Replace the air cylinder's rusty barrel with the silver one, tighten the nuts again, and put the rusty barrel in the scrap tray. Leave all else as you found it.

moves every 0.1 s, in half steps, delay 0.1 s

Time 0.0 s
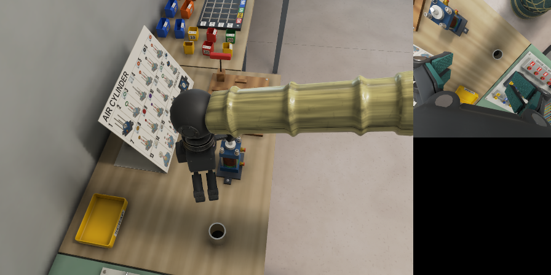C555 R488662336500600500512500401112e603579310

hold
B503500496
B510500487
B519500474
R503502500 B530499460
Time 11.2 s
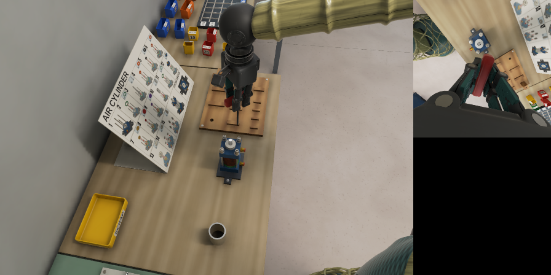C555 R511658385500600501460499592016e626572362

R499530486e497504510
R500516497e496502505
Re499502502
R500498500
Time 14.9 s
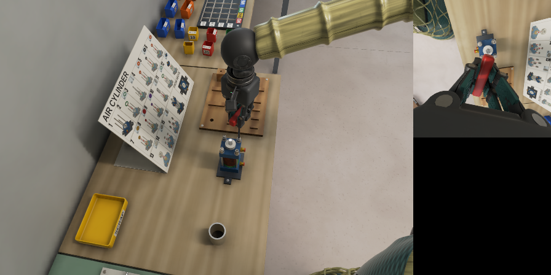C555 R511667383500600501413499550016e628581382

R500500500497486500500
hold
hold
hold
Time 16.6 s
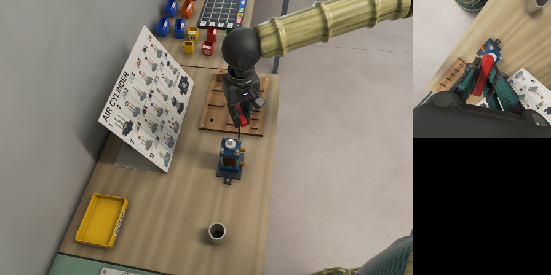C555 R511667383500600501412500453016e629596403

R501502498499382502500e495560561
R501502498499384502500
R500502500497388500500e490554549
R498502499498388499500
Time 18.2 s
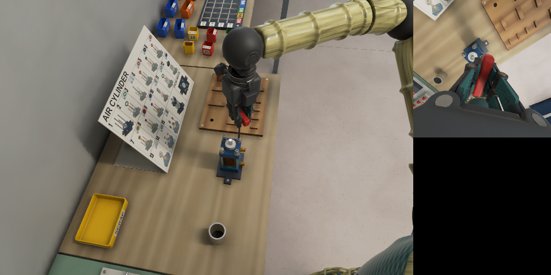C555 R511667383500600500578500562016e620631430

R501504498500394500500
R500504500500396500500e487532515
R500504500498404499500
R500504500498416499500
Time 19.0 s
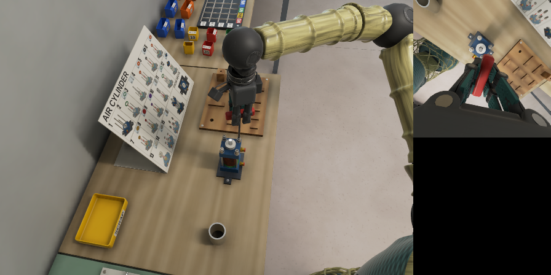C555 R511666383500600501481499598016e617639433

hold
R500502500
R500494497501504498500
R500486497501512498500e495496496
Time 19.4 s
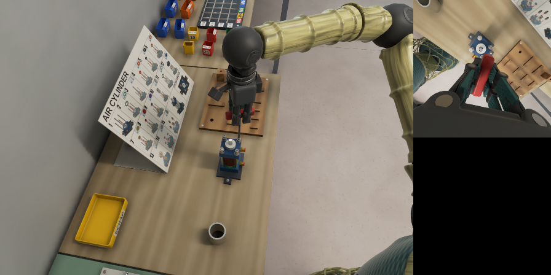C555 R511666383500600500481500598016e617639433

R500482497500536500500e500490494
R498486499500562500500e505480491
R500492500500584500500e509474489
R500498497500600500500e513472488
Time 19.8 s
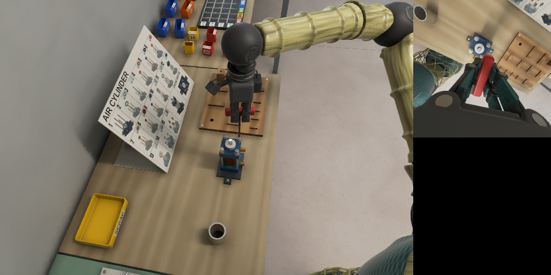C555 R511664383500600500514500599016e618635432

R500498500500606500500
R500498500500606500500e513470485
R501498498501606498500
R498500499501608498500e511470483
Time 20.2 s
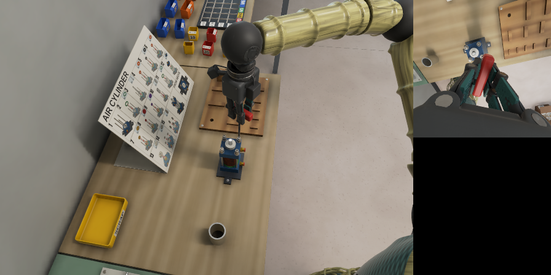C555 R511664383500600499580500560016e621628428

R498498499502608501500
R500500500502608501500e514470483
R501498498500608500500
R498500499500606500500e511466481
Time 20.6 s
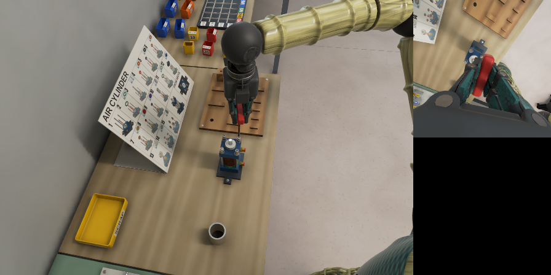C555 R512664383500600500599500484016e624621425

R498498499500606500500
R501498498500610500500e512464474
R501498498501612498500
R500498500501612498500e512460468
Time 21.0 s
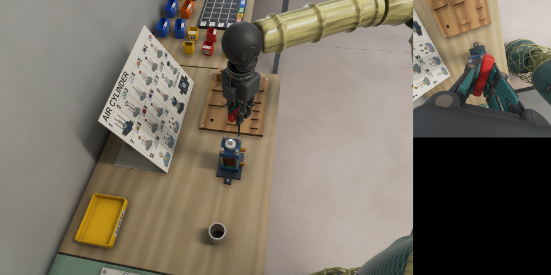C555 R511664383500600500557500418016e626613419

R498498499500612500500
R498500499500612500500e511456465
R501498498500612500500
R501498498501614498500e511450454
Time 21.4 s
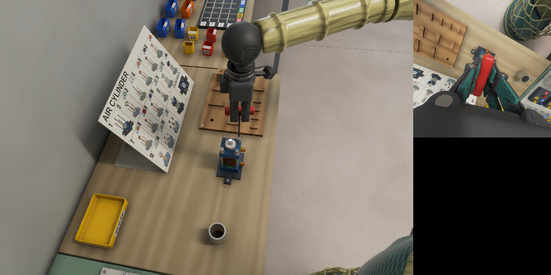C555 R511664383500600500477500403016e629603411

R501498498501616498500
R498498499500618500500e505448441
R498498499502618501500e505448439
R500498500503618500500
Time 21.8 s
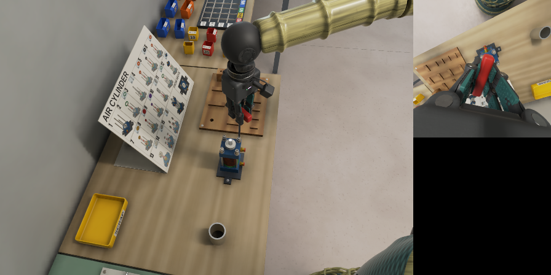C555 R511664383500600500411500455016e630592399

R501498498501618498500e498442422
R500498497500618500500
R498500499500618500500e490446413
R500498500500618500500e484448408
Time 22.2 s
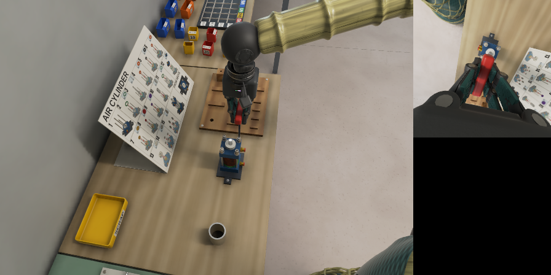C555 R511664383500600500408500540016e629580381

R498498499501618498500e481452399
R498498499501604498500
R500500500503582500500e481472426
R500500500502556501500
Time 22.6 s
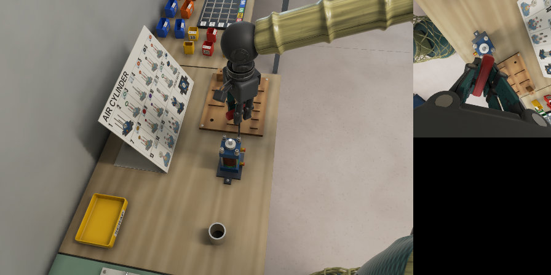C555 R511664383500600500466500594016e624572362

R503504500500532500500e494494482
R500506500500516500500
R498510499
R500508497
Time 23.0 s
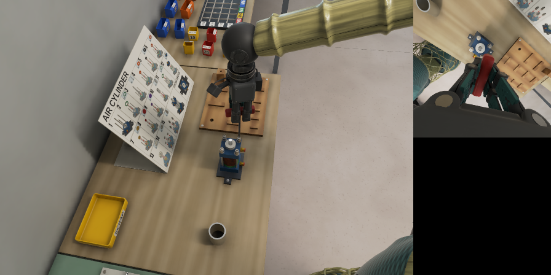C555 R511665383500600500488500599016e623571359

R501508498
R500508500
R500508500
R498506499
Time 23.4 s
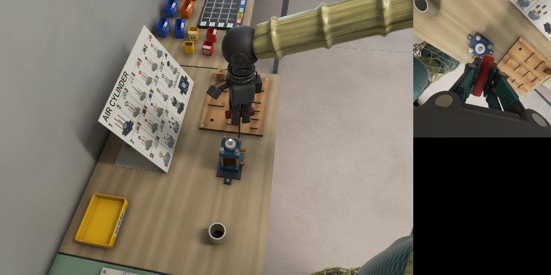C555 R511666383500600500487500599016e623571359

hold
hold
R500502500500494500500
R500502500499468502500e512512539
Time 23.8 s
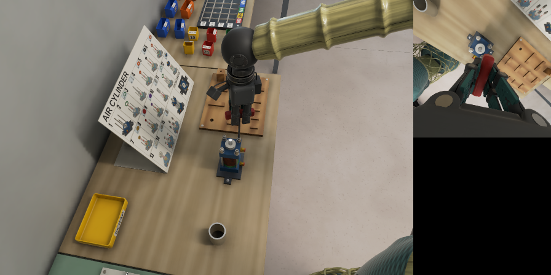C555 R511667383500600501487500599016e623571359

R501502498499436502500
R500502500499408502500e524536592
R500502500497390500500e524550607
R500502500497382500500e520556609
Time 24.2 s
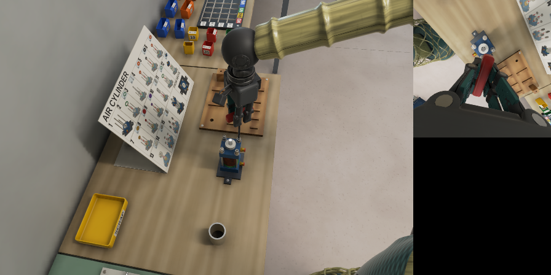C555 R511667383500600501439499579016e627577375

R500502500497380500500e517560604
R501502498497380500500e511562598
R498502499497380500500
R500502500497380500500e502564584
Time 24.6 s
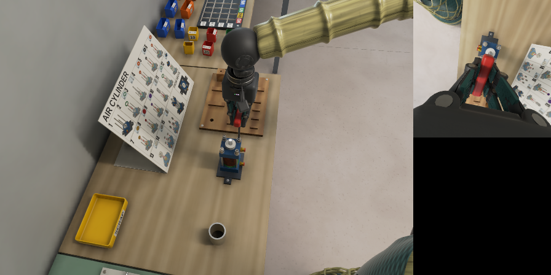C555 R511666383500600501400500504016e629589394

R501502498497380500500
R501502498497382500500e498562570
R501502498497384500500
R500502500497386500500e492558556
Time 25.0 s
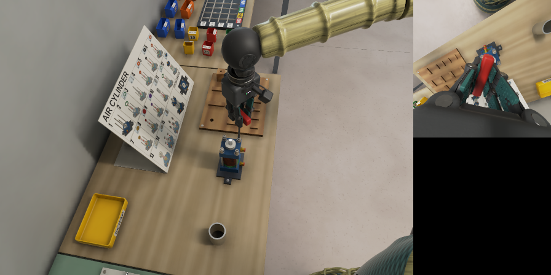C555 R511666383500600501433501426016e629601408

R500502500497386500500
R501502498498386499500e488552545
R500502497498386499500
R500502497498388499500e487548536
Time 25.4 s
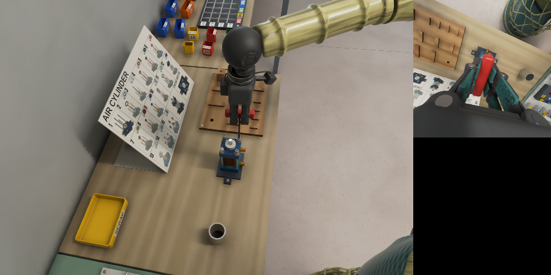C555 R511666383499600501511501401016e627611418

R501502498498390499500
R501502498497390500500e488544532
R500502500497390500500
R500502500498390499500e486540525
